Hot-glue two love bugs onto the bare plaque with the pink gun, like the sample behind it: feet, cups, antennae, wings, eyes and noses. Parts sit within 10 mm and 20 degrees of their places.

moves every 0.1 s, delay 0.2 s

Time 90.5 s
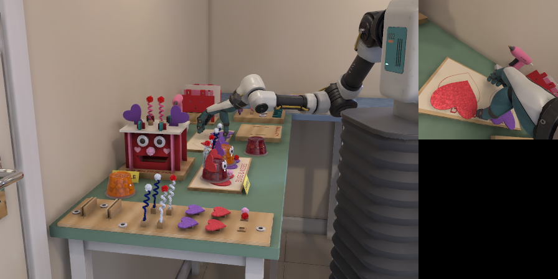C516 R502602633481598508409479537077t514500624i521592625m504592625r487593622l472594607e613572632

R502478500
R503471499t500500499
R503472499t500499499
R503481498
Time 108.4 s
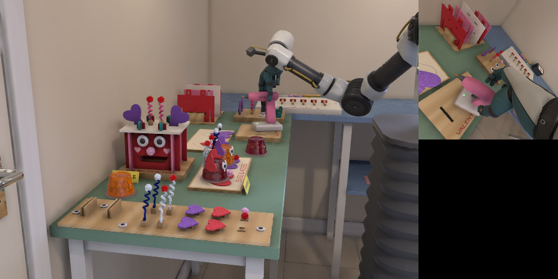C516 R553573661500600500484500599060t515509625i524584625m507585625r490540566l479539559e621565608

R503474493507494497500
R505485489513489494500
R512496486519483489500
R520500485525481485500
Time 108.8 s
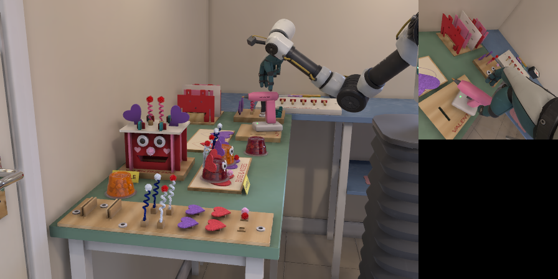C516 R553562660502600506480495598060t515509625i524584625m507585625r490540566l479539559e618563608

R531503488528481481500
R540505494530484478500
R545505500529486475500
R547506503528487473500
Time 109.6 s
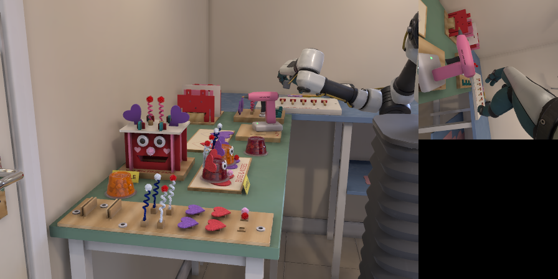C516 R578563659532565569432464564060t515509625i524584625m507585625r490540566l479539559e653569609

R517509498521485468500
R514510497520485468500
R511511497519485467500
R509512497519486467500
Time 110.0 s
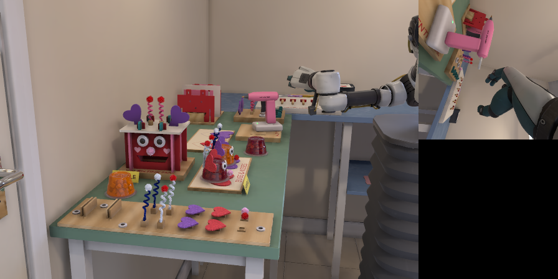C516 R589565661533521592408483537060t515509625i524584625m507585625r490540566l479539559e675553616

R507512497519488467500
R506512496519489467500
R505510497520490466500
R505510498521492466500
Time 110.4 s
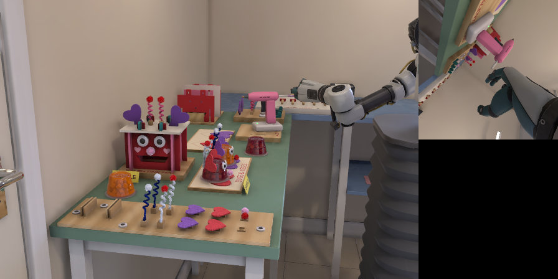C516 R592569660517485597404518520060t515509625i524584625m506585625r490540566l479539559e680543619

R505508498523494466500
R505508498523495467500
R503506498524496467500
R501506499524498467500
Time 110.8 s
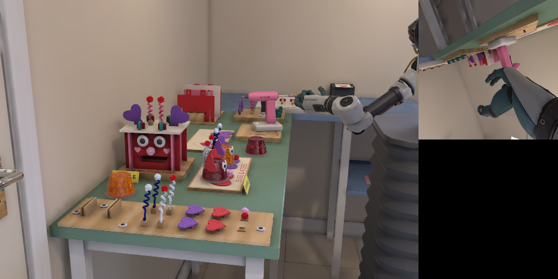C516 R593572659494455589418553521060t515509625i524584625m506585625r490540566l479539559e683541619

R500506499525500468500
R498505498525500468500
R496506497525501468500
R493506497525502467500
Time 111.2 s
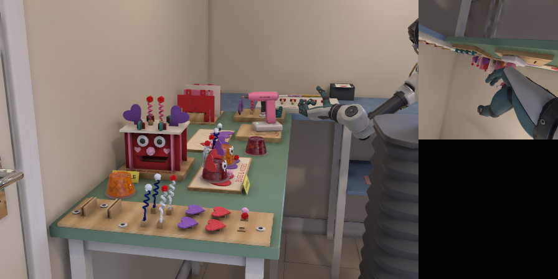C516 R593573658471438573441572537060t515509625i524584625m506585625r490540566l479539559e685544616

R490506498524503467500
R487506498524503466500
R484507499524503466500
R482507499524503466500
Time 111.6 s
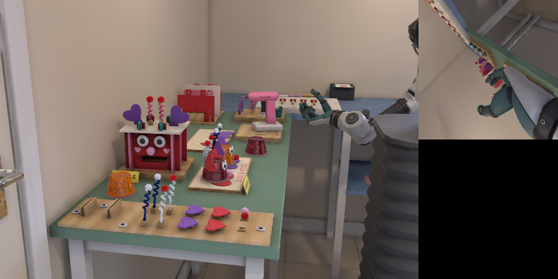C516 R590576657442436551478573565060t515509625i524584625m506585625r490540566l479539559e686551611

R479506500523503466500
R476504501522502466500
R474503503521501465500
R473502505521500464500
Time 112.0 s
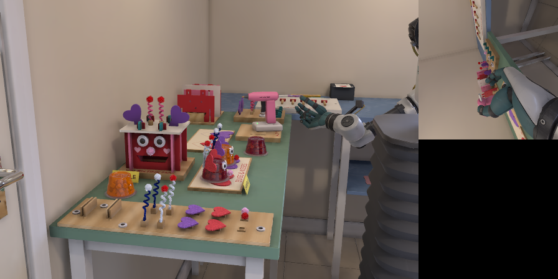C516 R582580656419454536509552585060t515509625i524584625m506585625r490540566l479539559e684556609

R473500506521499465500
R472498507520498466500
R476497506517498471500
R483497504512498479500
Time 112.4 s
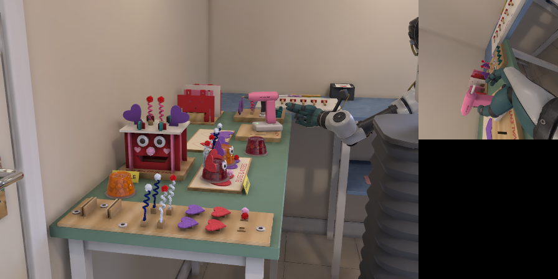C516 R573582658406482528524523594060t515509625i524584625m506585625r490540566l479539559e681557610

R490497502507498487500
hold
hold
hold
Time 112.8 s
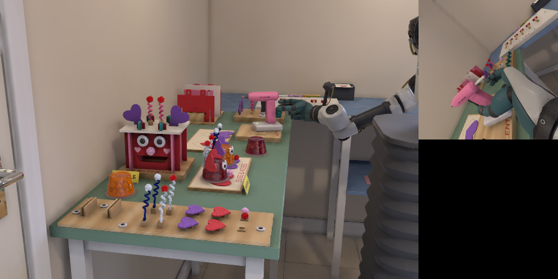C516 R566583660403506524524498597060t515509625i524584625m506585625r490540566l479539559e677557612

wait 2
R499499499
R499500499
hold
R499499499
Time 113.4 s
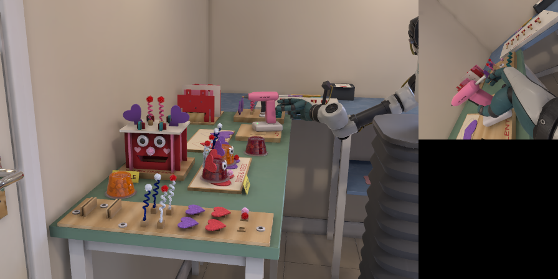C516 R565583660403507524524498597060t515509625i524584625m506585625r490540566l479539559e677556613

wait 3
Rt500499500i499501500
Rt500494501i499507501m500504501r500500504l500500502
Rt500487500i498511501m499511501r499503529l502496514
Rt500482499i498517499m498517500r498531552l499512540
Rt500485498i498511499m498517499r496555548l494544546
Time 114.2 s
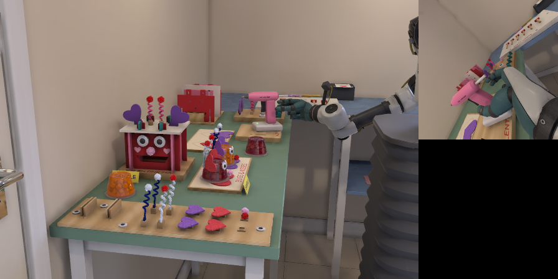C516 R565583660403507524524498597068t515505625i523589626m506587626r490540569l479538561e677557612

Ri499508498r499555525l491565525
Rr500537503l492552501
Rr501518498l499524494
Rt500502501i500499500m500499500r500506498l501504499
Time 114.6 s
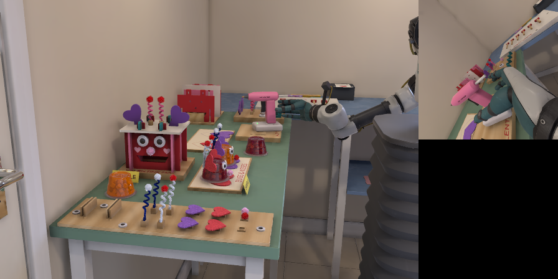C516 R565583660403507524524498597096t515489623i521604625m504605625r487589624l473579610e677557612

R491500501t500509501i500489500m500488500r500490499l502494503
R479503505t500511501
R467505507t500506501i500496499m499500500r500496500l500499501
R462505508t500513502i500501501m499500500r500499500l499500500
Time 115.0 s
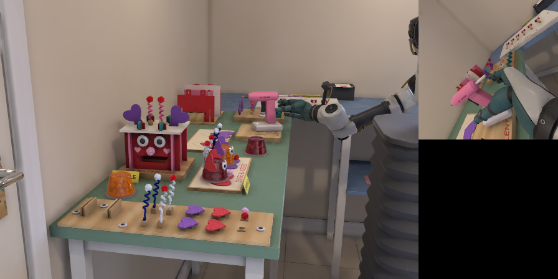C516 R565583660403507524524498597095t515490624i521599626m504603625r488602622l472599605e677558612

R463504508t500499499i500499500m500496500r500498500l500499500
R467502507t500497498m500495500l500498501
R474501505t500498499i500499499m500496500
R481500503t500512501i500497501m500496500
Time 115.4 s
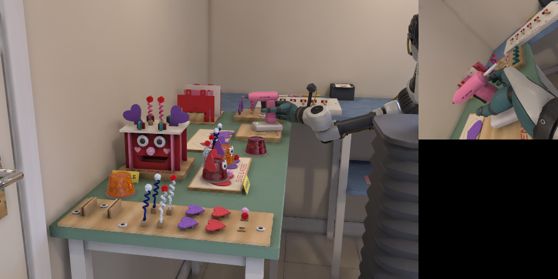C516 R552585663403507524524498597077t515503626i521593626m504597625r488595621l472595607e665570605

R489499502t501529500i500488501m500492500
Rt500504500i500497500m500499500
Rt500489499i500505499m500502500
Rm500504500
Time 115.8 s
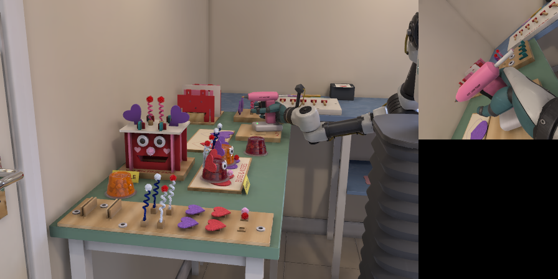C516 R543586665403507524524498597062t515512626i521587627m504590625r488593621l472594607e656575602

hold
hold
hold
R501498499
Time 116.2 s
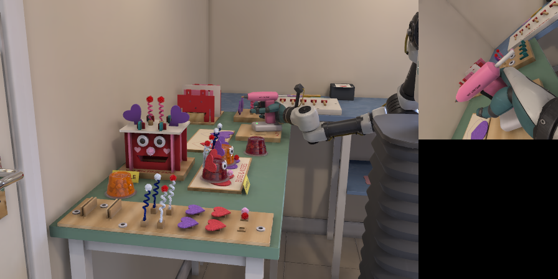C516 R543586665403507524524498597075t515502625i521592626m504592625r488593621l472594607e655575602

hold
hold
hold
Rt501506500i500492500m500492500r500491500l499497501
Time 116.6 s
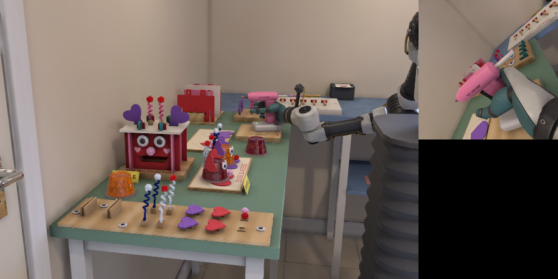C516 R543586665403507524524498597076t515501625i521592626m504592625r488593621l472594607e656575602

Ri500482500m500486501r499484500l496493503
Ri503492502m499492503r496488502l497483504
Ri502492502m499492503r498483497l498483503
Ri501492502m499490502r500483496l500483502
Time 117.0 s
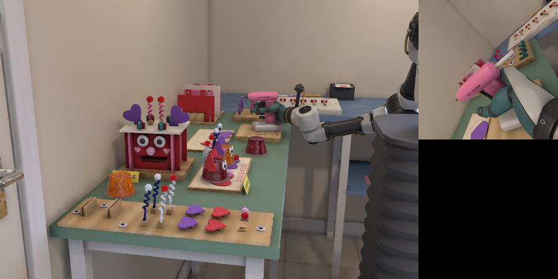C516 R543586665403507524524498597060t516506625i521580626m504582626r487582621l469589609e656575602

Ri499490501m500488500r502484496l501484500
Ri499488500m501487499r502485494l502484499
Ri499486498m501487498r502485493l504485498
Ri499485497m501487497r502486492l506486496
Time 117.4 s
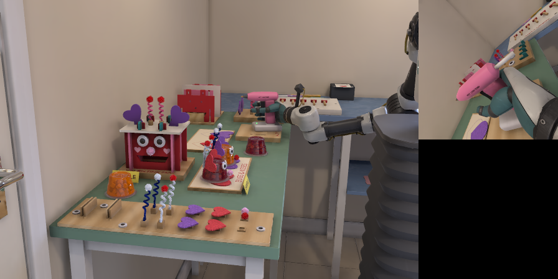C516 R543586665403507524524498597049t516507625i522571628m503571629r487562618l469565612e656575602

Rm500490498r502487491l507487495
Rr502488490l507488494
Rr502489489l506488493
Rr501490489l505488492
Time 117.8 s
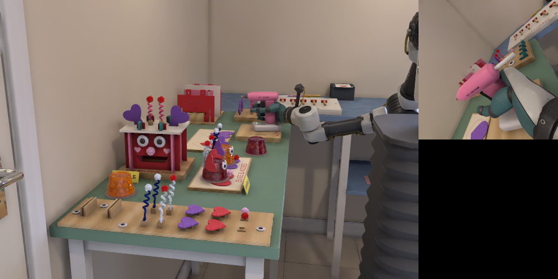C516 R543586665403507524524498597033t516507625i521555626m504555626r489541605l477545606e656575602

Rt501512500i499494497m501493495r501494491l501499497
Ri499492497m501488493r501492488l502497496
Rt502517498i500493496m501489492r501493488l503498497
Rt501514499i500495497m501493494r501494487
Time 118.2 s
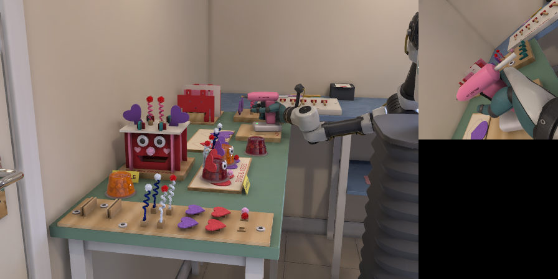C516 R543586665403507524524498597018t517516625i521549623m504548621r491531592l480537600e656575602

Rt500509500i500497497m501496495r500497490
Rt499502501i500497497m500497495r500498490l502499499
Rt498496501i500497496m500498495r500497489
Rt497489501i499496496m500498495r500497488
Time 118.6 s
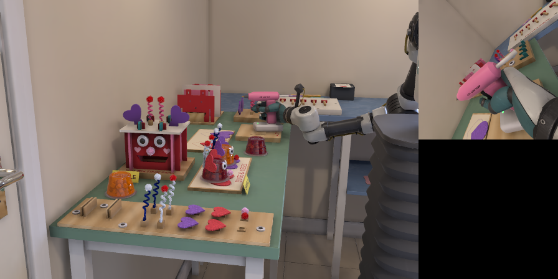C516 R543586665403507524524497597000t518526625i521544619m505540614r492526579l481534597e656575602

Rt496484500i499496496m500498495r500498488
Rt496482500i500496496m500498495
R500498499500500500500
Rt502512499i500498496m500499496
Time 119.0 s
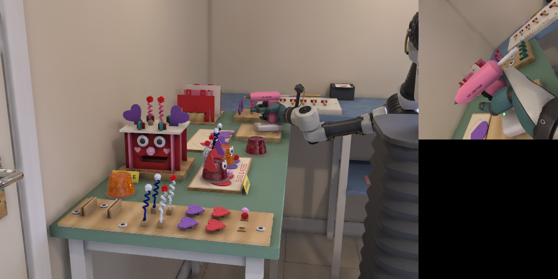C516 R543586665403507524524497597013t514510625i520539614m505537607r492523573l482534597e656575602

Rt504523498i500498496
Rt504519498i499498496
R499491499t501503500i500498496
R499479499t498495501i500498495l501499499
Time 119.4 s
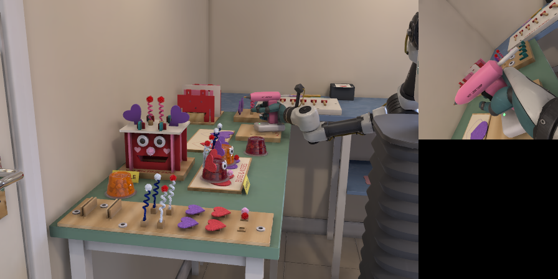C516 R544586665403508524524497597000t516522624i520536609m505536603r492523573l482534597e656575602

R498471498497500503500t498494501i500498495r500501492l502499499
R498472497491500507500
R498479496483500512500
R497485496476501517500
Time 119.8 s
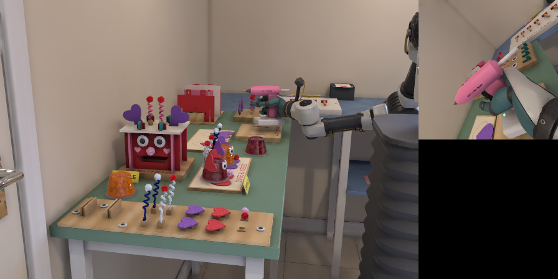C516 R543579665403506524524500597002t515518625i520533603m505536603r492523573l482533597e657573604

R496490496470502521500
R494492496467503523500
R494494497465504522500
R493496498465505521500
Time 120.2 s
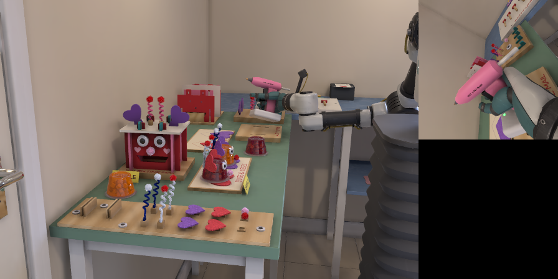C516 R542574664404489527520542589003t515516625i520533602m505536603r492523573l482533597e656573604

R492498500465507520500
R490500502465508520500
R488501503465509519500
R486503504464510517500
